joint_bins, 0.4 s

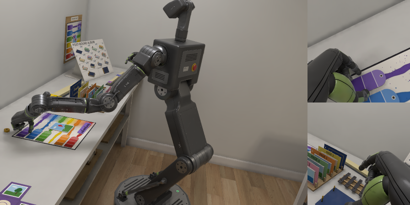R joints 20 30 -5 114 82 -75 -12, 439 -118 224, -1 58 -82, 64 63 44, 50, tips 15 2 124, 15 91 125, 6 44 74, -10 40 66, -21 39 60. L joints 7 45 50 52 54 -67 -30, 347 706 17, 15 -24 -96, -86 -51 -1, 20, tips 15 -22 124, 15 -71 125, 6 -43 74, -10 -41 65, -21 -39 59. Torso joints 458. Base. Camera -827 1377 727, 53 -77 -36, -78 -61 16

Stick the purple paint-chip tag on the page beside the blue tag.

128 128 128 128 128 128 128 133 128 128 128 128 128 128 128 128 128 128 128 128 128 128 128 119 128 131 143 126 116 141 53 128 125 127 128 128 128 128 128 128 128 128 128 128 128 128 128 128 128 128
